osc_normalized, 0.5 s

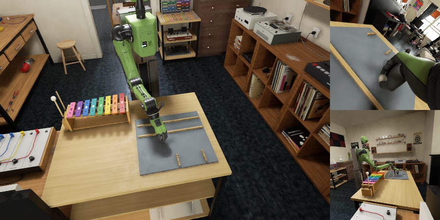R 654 -113 41, 0 0 -100, 99 11 0, 18, tips 15 29 124, 24 62 126, 6 62 125, -10 40 62. Base. Camera 1397 -360 981, -69 26 -68, 38 93 -3

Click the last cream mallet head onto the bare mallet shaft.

[0.054, 0.090, 0.546, 0.003, -0.003, 0.066, 0.94, 0.001, 0.008, -0.004, 0.000, 0.000, 0.000, 0.000, 0.000, 0.000, 0.000, 0.003, -0.018, 0.000, 0.000, 0.000]
